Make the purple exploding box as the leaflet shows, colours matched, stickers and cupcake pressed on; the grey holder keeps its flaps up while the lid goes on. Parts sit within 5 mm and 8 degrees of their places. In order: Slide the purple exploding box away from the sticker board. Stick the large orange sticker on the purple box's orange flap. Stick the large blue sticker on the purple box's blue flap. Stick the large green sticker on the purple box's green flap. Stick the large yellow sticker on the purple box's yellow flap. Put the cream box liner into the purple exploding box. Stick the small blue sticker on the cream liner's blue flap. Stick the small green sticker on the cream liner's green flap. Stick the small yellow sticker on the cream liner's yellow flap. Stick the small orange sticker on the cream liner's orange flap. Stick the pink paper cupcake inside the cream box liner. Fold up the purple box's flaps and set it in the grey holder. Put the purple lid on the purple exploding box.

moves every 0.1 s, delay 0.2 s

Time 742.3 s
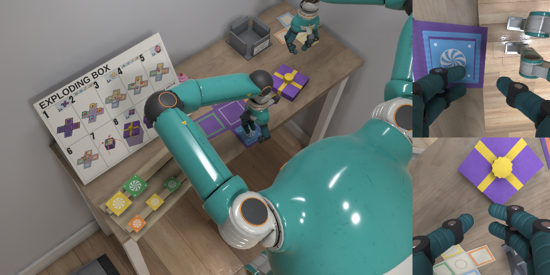C559 R575779507500600499401500485016t500483645i512516646m488516646e640702473 L536799432504600495557493418032t500525645i512476646m488476646e473720400

L456499477505496504500t500501501i500499501m500499501e468491463
L456500477505496504500t500496500i500503500m500503500e470494461
L456501476504497504500t500505502i500497501m500497501e473496459
L456500478504497504500i500498501m500497501e476495457
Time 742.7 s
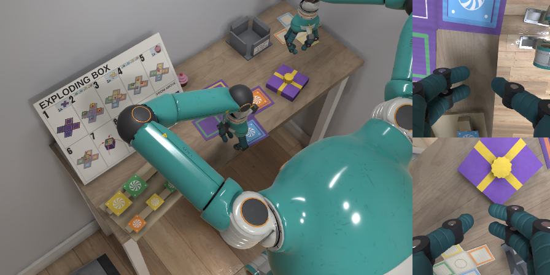C559 R575779506500600500401500485016t500483645i512516646m488516646e640702473 L517797422497600504562505422024t500520644i512479646m488480645e460714385

L456500478505496505500e478496454
L456500478505496505500e481497452
L456501477504496504500
L457500477504496504500
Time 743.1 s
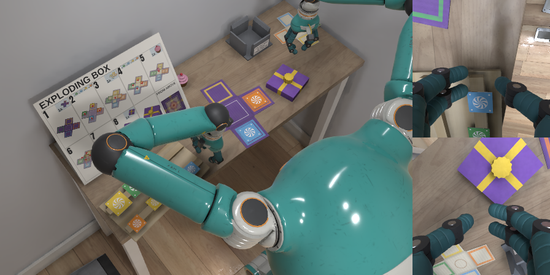C559 R575779506500600499401500485016t500483645i512516646m488516646e640702473 L497797412491599511566514426029t500524645i512477646m488478646e449712366

L457501477504497505500
L456500477505497505500
L456500477505496505500
L457501477504496505500
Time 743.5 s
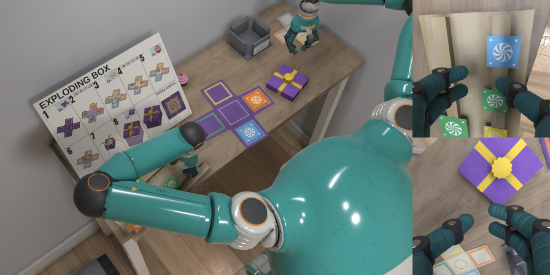C559 R575779506500600499401500485016t500483645i512516646m488516646e640702473 L477797402483597517568524431030t500524645i512477647m488477646e443713342

L460501479504496505500
L462501481504497504500
L468502484503497503500
L475502487502498503500
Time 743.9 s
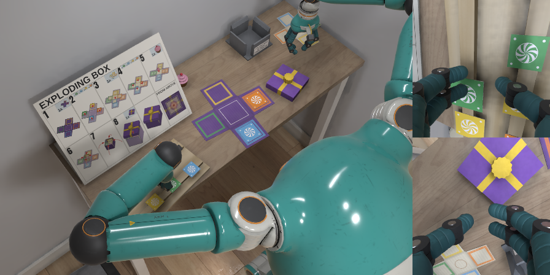C559 R575779506500600500401500485016t500483645i512516646m488516646e640702473 L459797392475594523570533437030t500524645i512477647m488477646e444714318

L487502493501499502500
hold
L500500500
hold
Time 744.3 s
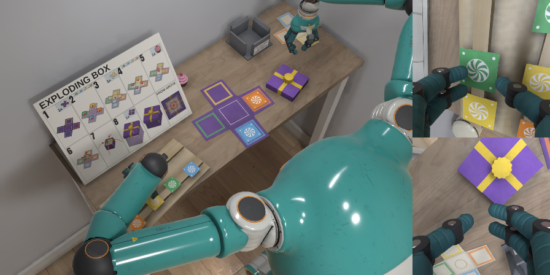C559 R575779506500600500401500485016t500483645i512516646m488516646e640702473 L450798388472593525570537439030t500524645i512477647m488477646e448715307

L500501500
L499507500500501500500
L499513500500502500500
L500513500
L500511501
